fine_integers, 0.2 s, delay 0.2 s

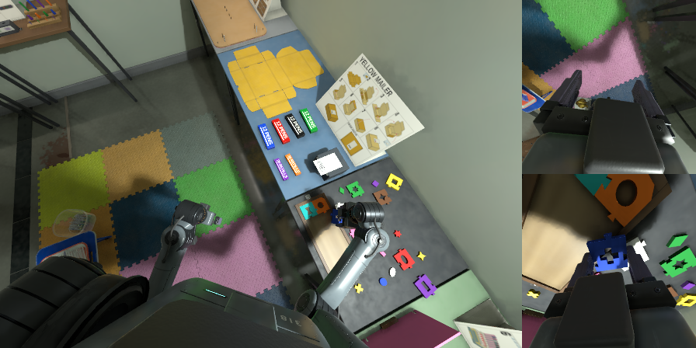R 368 -304 46, 0 0 -100, 100 6 0, 62. L 199 250 58, 0 0 -100, 0 -100 0, 94. Base. Camera 210 15 833, 30 9 -95, 29 -96 0
36813,-30353,4626,21508,22859,33,6241,19939,25017,5844,-31412,-1,15,9400,0,0,0

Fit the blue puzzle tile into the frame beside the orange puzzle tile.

35613,-26250,4192,14735,27769,110,5255,19975,25015,5853,-31416,-1,1,9400,-4,0,-4
